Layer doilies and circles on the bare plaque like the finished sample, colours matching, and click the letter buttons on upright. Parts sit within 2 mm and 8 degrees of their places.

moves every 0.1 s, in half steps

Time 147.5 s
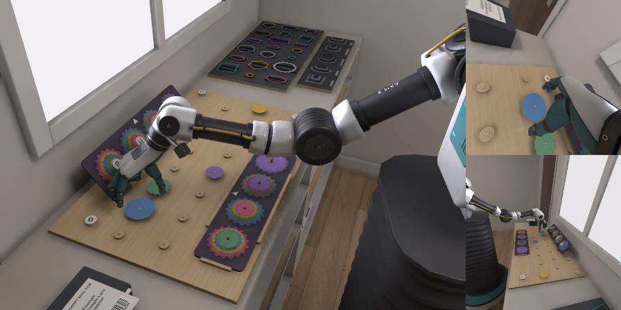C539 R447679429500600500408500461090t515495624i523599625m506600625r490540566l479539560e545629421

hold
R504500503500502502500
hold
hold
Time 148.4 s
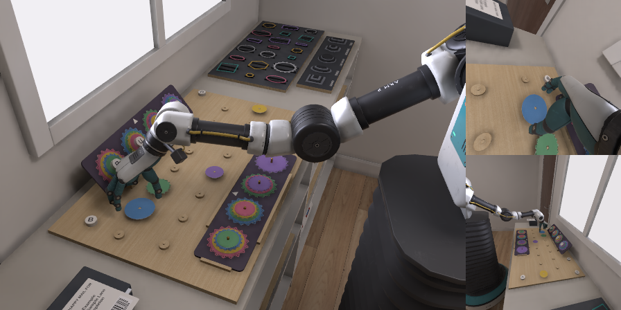C539 R445683428499600499407499463082t515499625i523595626m506596625r490540566l479539560e544628421

R502524498t500506501i500498500m500497500
R502516498t500519501i500491501m500491500r500500498l500500498
R503508496t500506500i500497500m500497500r499500500l500500499
Rt500494499i500502500m500502500r500500501l500500501
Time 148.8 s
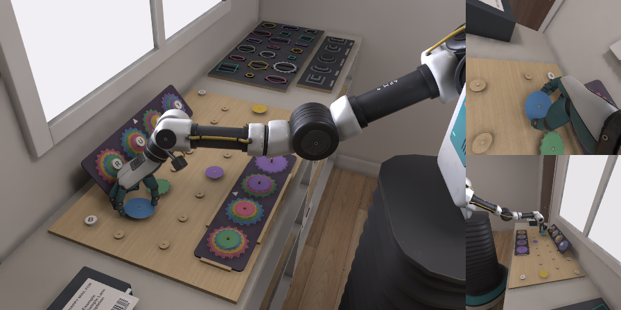C539 R445687428499600499407499463062t515512625i523588626m506589626r490540565l479539559e544627422

Rl500500501
hold
hold
hold
Rt500512500i500490500m500488500
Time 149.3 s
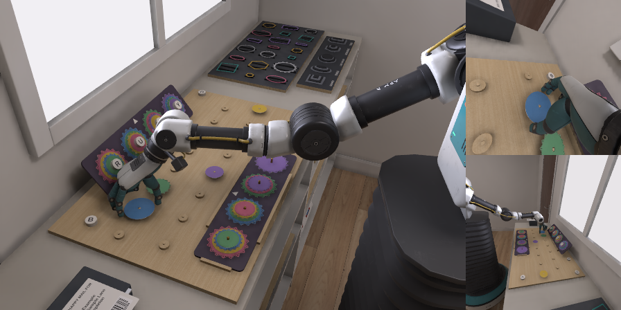C539 R445687428499600499407499463078t515500624i523593626m506593625r490540566l478539560e544627422

R505496497t500512500
Rt500511500i500491500m500488500
Rt500501500i500503500m500500499
Rt500505500i500500499m500498500r500500498l501500499
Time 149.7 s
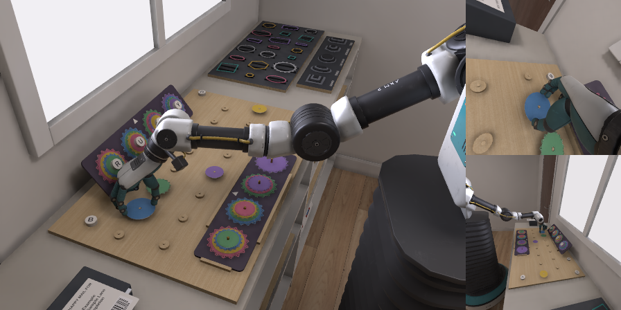C539 R445687428499600499407499463059t515511625i523586626m506583625r490540566l478539560e544627422

Rt500507499i500498499m500496499r500500497l501500497
Rt501509499i500495499m500494499r500500497
Rt501508499i500496500m500494499r500500497l501500497
Rr500500497
Rr500500497l500500498
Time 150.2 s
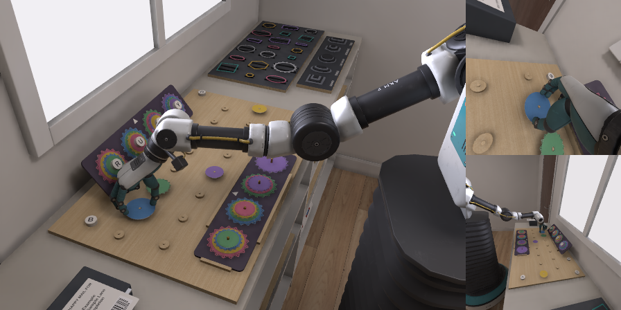C539 R445687428499600500407499463054t515513624i523581625m506583625r490540562l479539556e544627422

R502498498r500500497l500500498
R502496498
R502492498r500501497l500501498
R502486498
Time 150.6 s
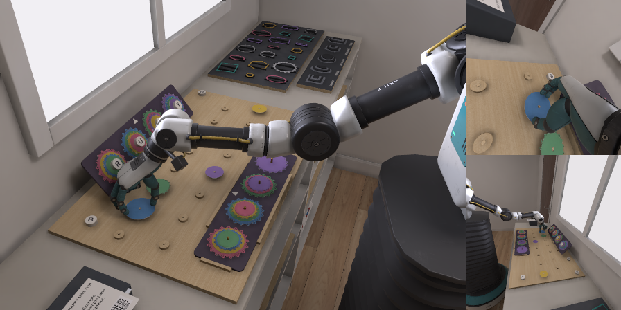C539 R445687428499600499407499463053t515513624i523581625m506583625r490540559l479540554e544627422

R503476496
R508466499r499501499l500501498
R527454512502496500500
R553446528502490500500
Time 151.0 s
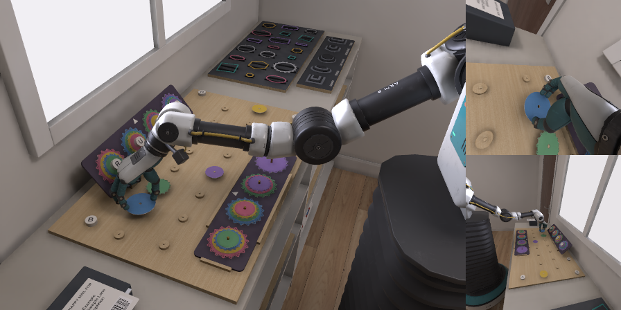C539 R447681429499600500407499462053t516513624i523581625m506583625r490541557l478541551e546630421

R581452544500484500500r500501499l500501499
R602462551500480500500
R611474558500478498500
R613482559500476498500
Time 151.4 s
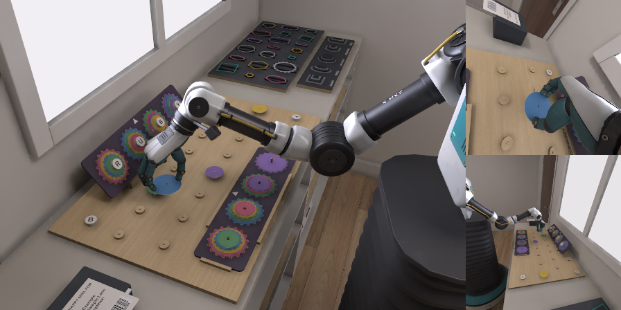C539 R464674438498600500412499452053t516513624i523581625m506583625r490542556l478542550e558643428

R613488561500476498500
R615492561498476498500
R613494561498476498500
R613496561498476500500
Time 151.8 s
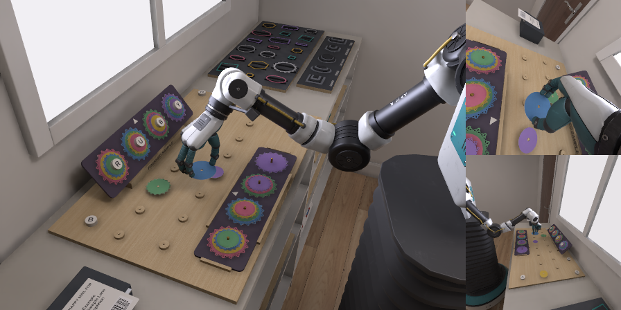C539 R485672450499600500421499439053t516513624i523581625m506583625r490542556l478542550e574651444

R611500560500476500500
R613502561500478500500
R613504559498478498500
R613508559498478498500
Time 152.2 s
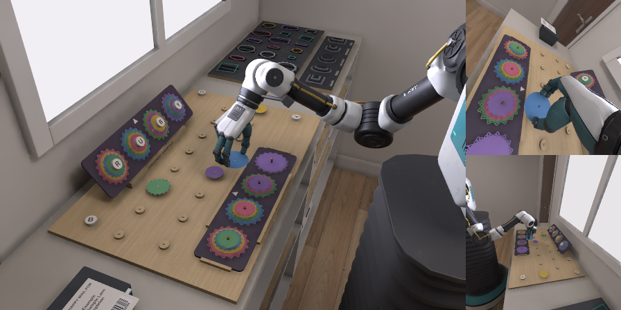C539 R507673462499600500431499428053t516513624i523581625m506583625r490542556l478542550e596649466

R611510558498476498500
R607512558500478500500
R590512547500482500500
R566512534498486500500
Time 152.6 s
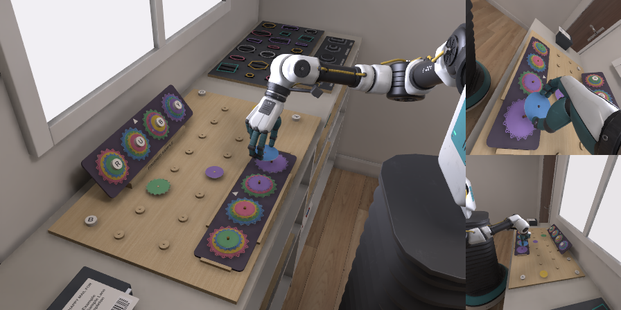C539 R527676473499600500442500418053t516513624i523581625m506583625r490542556l478542550e618629489

R534508517
hold
R502498500
hold
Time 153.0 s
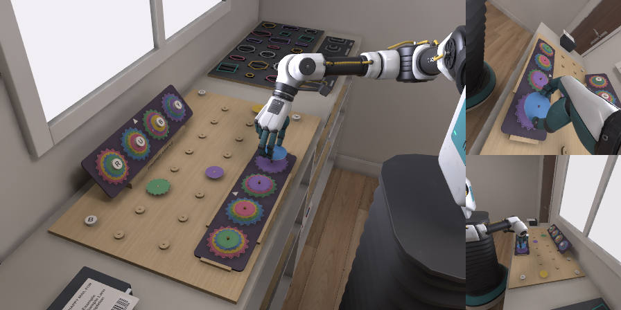C539 R531677475499600499445499416053t516513624i523581625m506583625r490542556l478542550e622621493

hold
hold
hold
R498498498
R496500497
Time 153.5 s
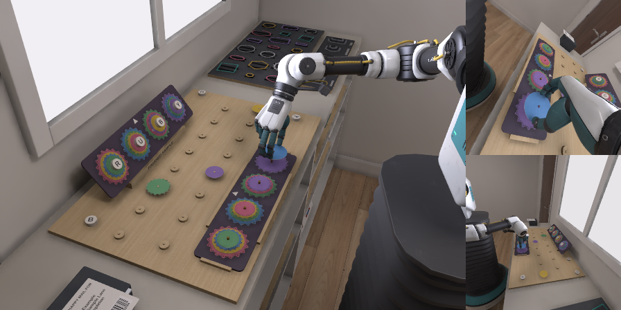C539 R532677475499600499445499417053t516513624i523581625m506583625r490542556l478542550e622621493

hold
hold
R500496498
hold
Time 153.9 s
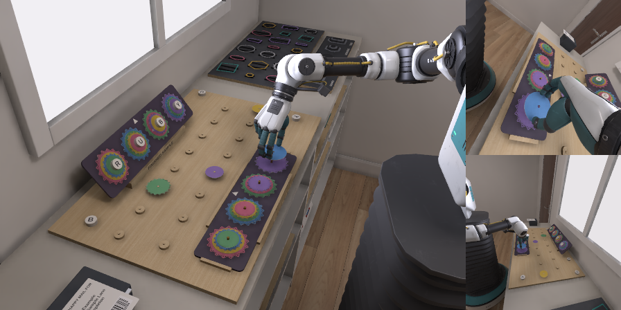C539 R531677475499600499445499417053t516513624i523581625m506583625r490542556l478542550e621622492

hold
R498506498
R496514497
R496518497
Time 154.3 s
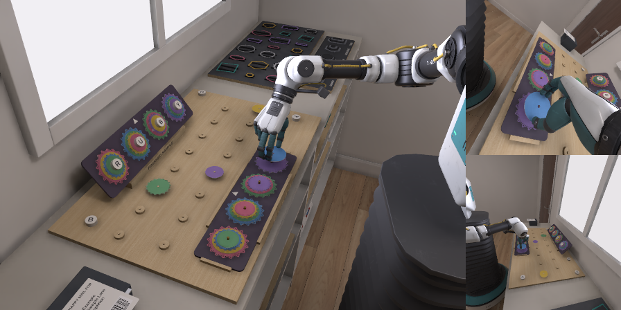C539 R531679475499600499445499417053t516513624i523581625m506583625r490542556l478542550e621624491

R498516500
R500516500
R500516498
R501518496
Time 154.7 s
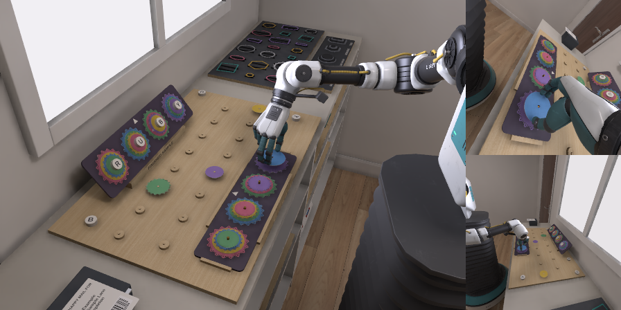C539 R531683475499600499445499417053t516513624i523581625m506583625r490542556l478542550e621628489

R500518498
R500516498
R498510498
R498504498
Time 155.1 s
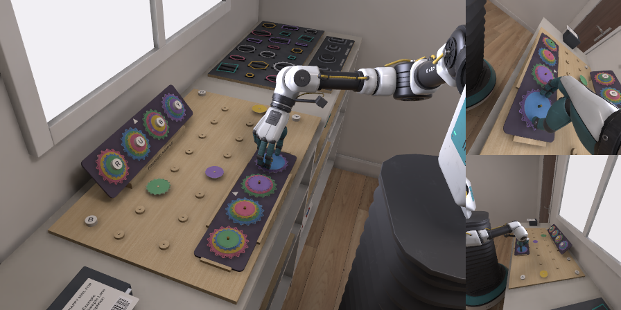C539 R531686475499600499445499417053t516513624i523581625m506583625r490542556l478542550e620631487

R500500498
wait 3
Rt500506500m500495499l500500501
Rt500500501i500503501m500499500r500499504l501498502
Rt500493500i500507500m500505500r500498508l501497505
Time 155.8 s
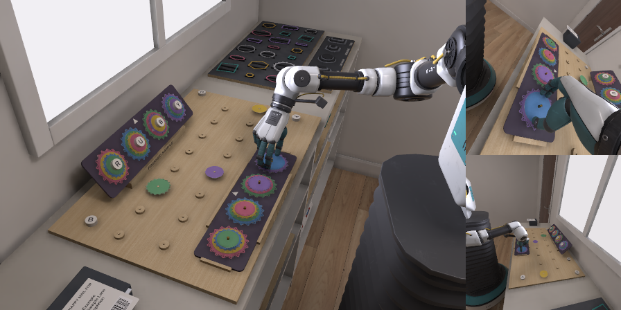C539 R531686475499600499445499417053t516513624i523581625m506583625r490542557l478541551e620631486

Rt499491500i500509500m500506500l501498508
Rt499490500i500507500m501506500
Rt500494500i500503500r500500502
Rt500498500m500501500r500500502
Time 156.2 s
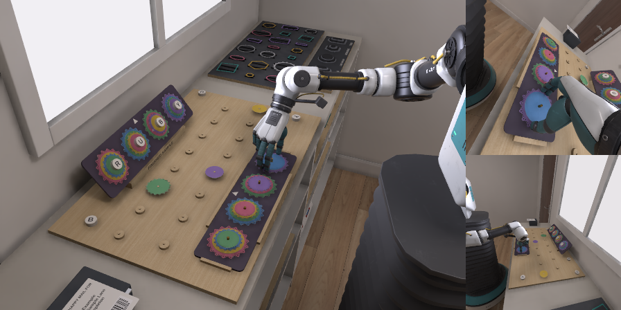C539 R531686475499600499445499417071t515503625i523590626m507589625r490540564l479539559e620631486

Rr500500502
R498494498t500501500
R498488498
R500476498
R500464498
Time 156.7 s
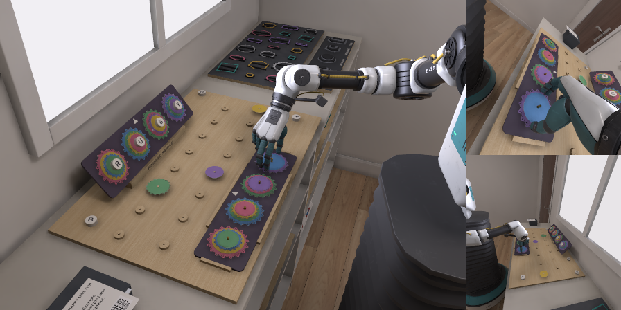C539 R531685475499600499445499417071t515504624i523590625m506589625r490540566l479539559e621630487

R487456494500502500500
R462450484500504500500
R433456474500508500500
R408468467502512500500
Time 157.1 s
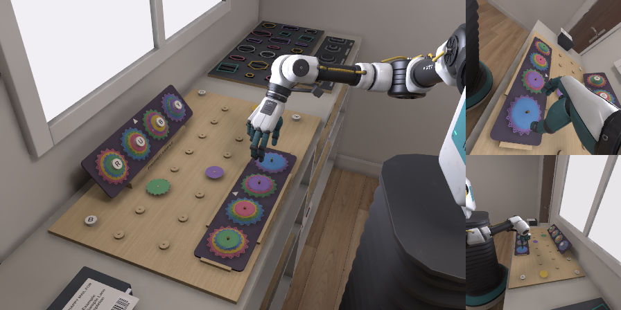C539 R525676473499600499443499418071t515504624i523590625m506589625r490540566l479539559e615632486

R391480460502514500500
R385486457500514500500
R385490455500514500500
R389496458502516500500
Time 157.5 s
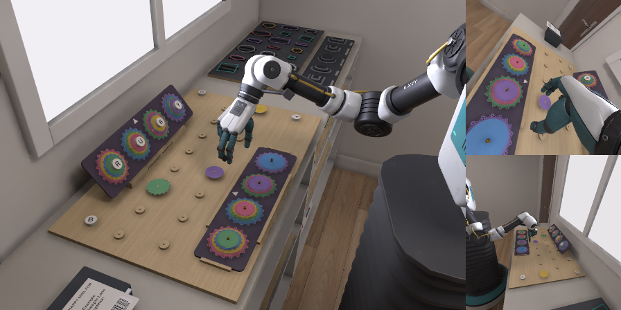C539 R503674466499600499435499424071t515504624i523590625m506589625r490540566l479539559e591647467

R389498458502516500500
R391502458502514500500
R389504458502514500500
R389508458502514500500
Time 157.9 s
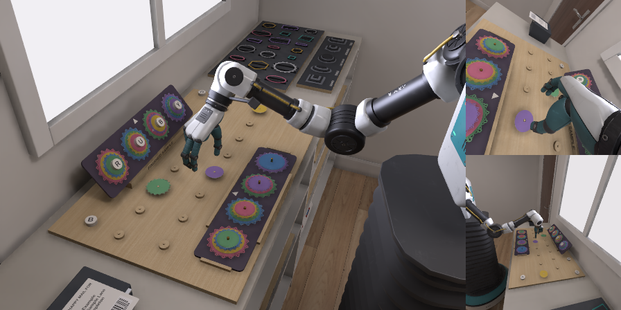C539 R482675458500600499428499430071t515504624i523590625m506589625r490540566l479539559e569645450

R389512460502516502500
R389518460502516502500
R400520465502514502500
R421518473502512502500
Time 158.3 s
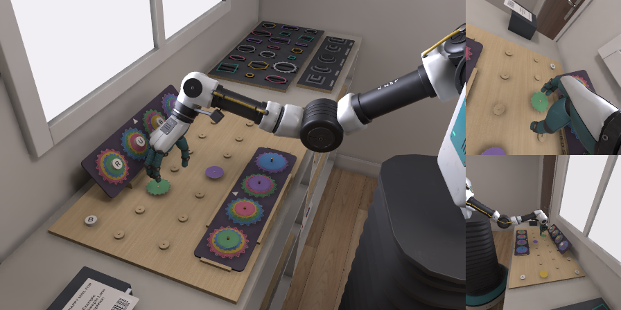C539 R461678450501600499422500437071t515504624i523590625m506589625r490540566l479539559e551634439

R450522483
R479530493
R496534499
R504530503
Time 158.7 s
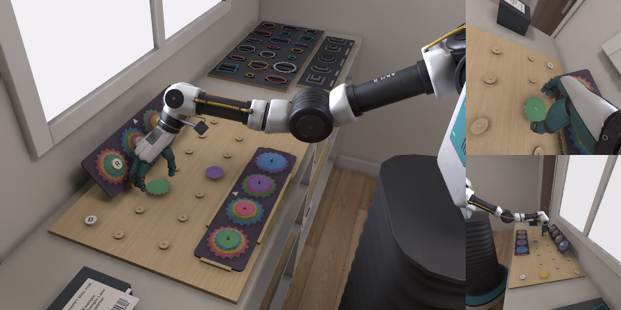C539 R454683448500600499420500440071t515504624i523590625m506589625r490540566l479539559e545626437

R504520501
R502512498
hold
hold
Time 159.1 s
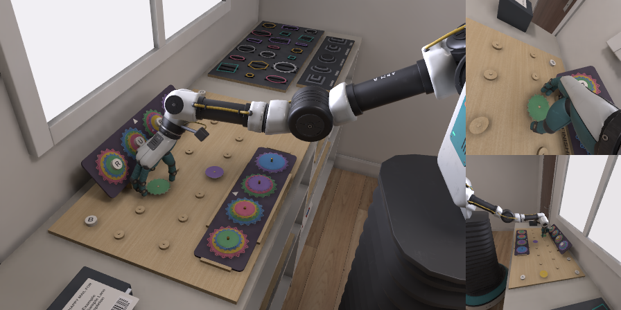C539 R454687448499600500420499440071t515504624i523590625m506589625r490540566l479539559e545626437

hold
R504498499
hold
hold
R506496499
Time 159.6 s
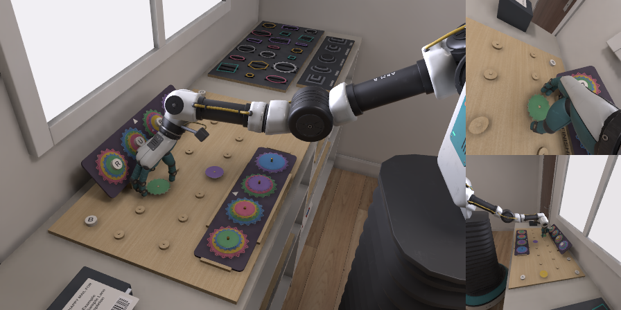C539 R454687448499600500420499440071t515504624i523590625m506589625r490540566l479539559e545626437

hold
hold
hold
hold
Rt500510500i500490500m500489500
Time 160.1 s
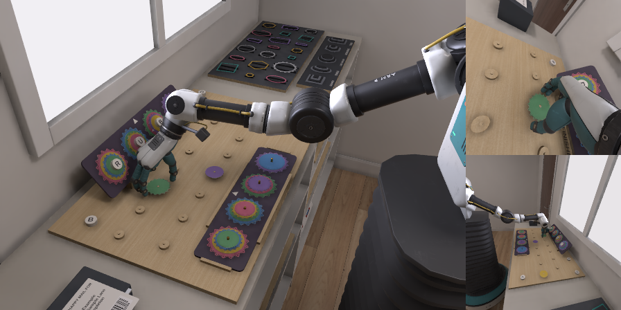C539 R454687448499600500420499440071t515504624i523590625m506589625r490540566l479539559e545627437

R502494498500502500500t500512500i500488500m500488500
Rt500511500i500489500m500488500
Rt500499500i500501500m500500499
Rt500505499i500498499m500497499r500500499l500500499
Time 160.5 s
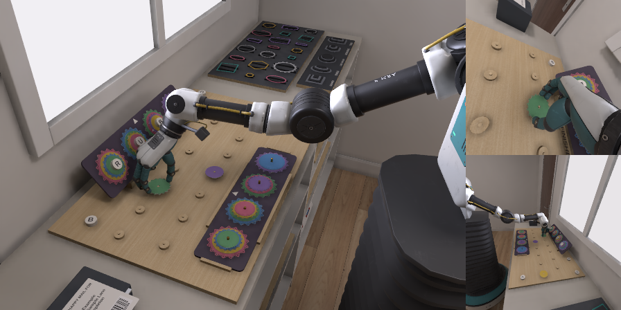C539 R454687448499600500419499441049t515514625i523578626m506578626r490540566l479539559e546627437

Rt501509499i500496499m500495499r500500497l500500497
Rt501511499i500494499
Ri500495500m500493499r500500497
Rr500500497l501501498
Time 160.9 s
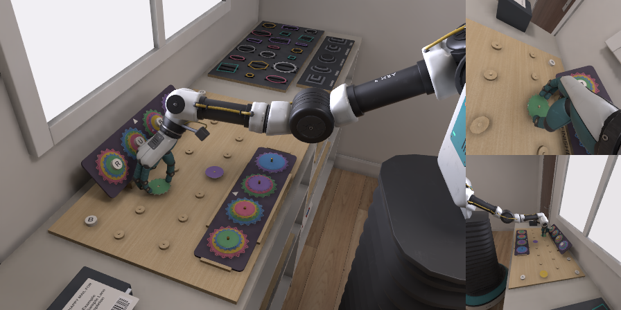C539 R454687448499600500419499441046t515517624i524576625m506578625r490540563l479539557e546627437

R503498496l501501498
Rr500500497l501501498
R502496498l500500498
R504492499r500501497l500500498
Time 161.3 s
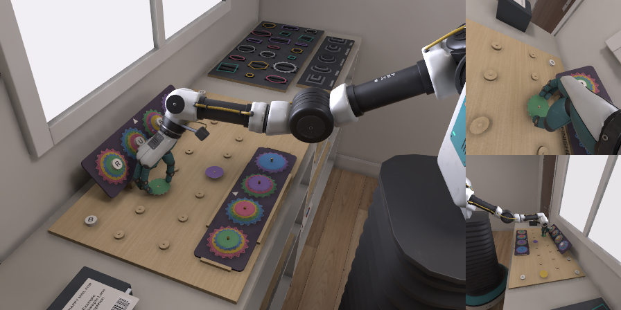C539 R454687448500600500419499441045t515516624i524576625m506578625r490540559l479540554e545627437

R504486499
R502476498r500501498l500501498
R506464499
R527452506500496500500
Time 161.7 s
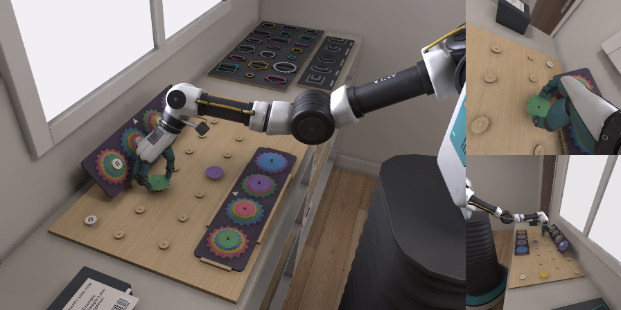C539 R454683448499600500419499441045t515516624i524575625m506577625r490541557l478541552e546628437

R554448516500492500500t500509499r499501499
R585450528500490500500
R604460533500488500500
R614472536500484500500
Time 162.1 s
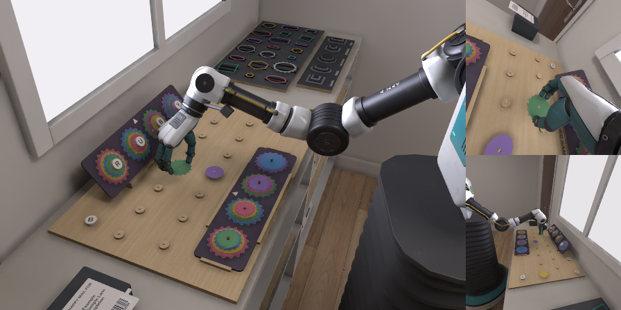C539 R468675453499600500423499436045t515516624i524575625m506577625r490542556l478541551e558640442

R616482537498484500500
R614488536498484498500
R616494539498484498500
R616496539500484498500
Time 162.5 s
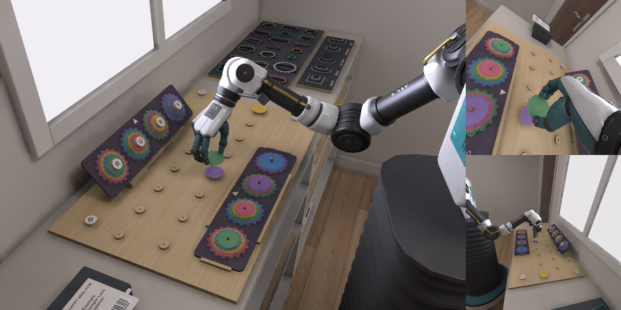C539 R492672462499600500431499428045t515516624i524575625m506577625r490542556l478541551e576647456

R616500539500486500500
R614504536498486500500
R616508539498486500500
R616510539498484498500
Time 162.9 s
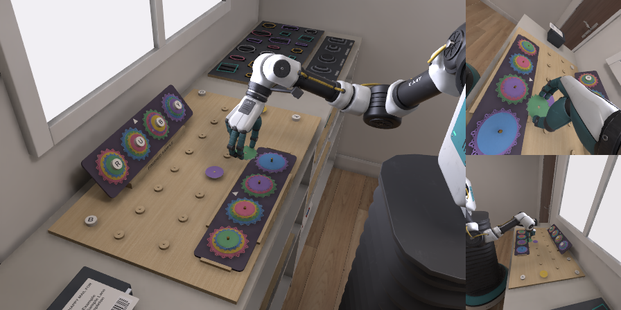C539 R514674469499600500438499422045t515516624i524575625m506577625r490542556l478541551e601643474

R610512536498484498500
R593514529498488498500
R570514522500492500500
R539510512500496500500
